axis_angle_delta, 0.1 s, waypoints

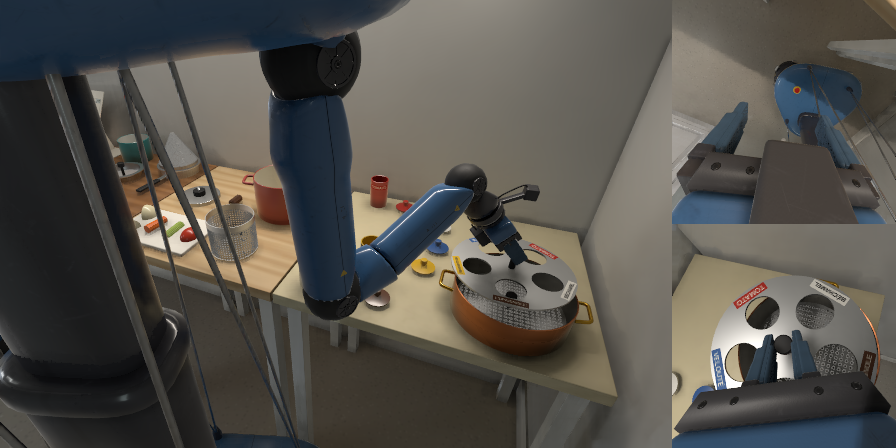R 291 -621 147, 9 -64 -77, -99 -14 0, 23. L 231 247 63, 0 0 -100, 0 -100 0, 94. Base. Camera -378 -266 627, 85 4 -53, 5 -100 1

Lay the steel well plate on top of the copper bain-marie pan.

right position: -2.6 -0.3 -1.2; rotation: 0.04 -0.45 0.89 0.3; gripper: 1.3
left position: 0.0 0.0 0.0; rotation: -0.38 -0.93 0.00 0.8
base: 0.0 0.0 0.0
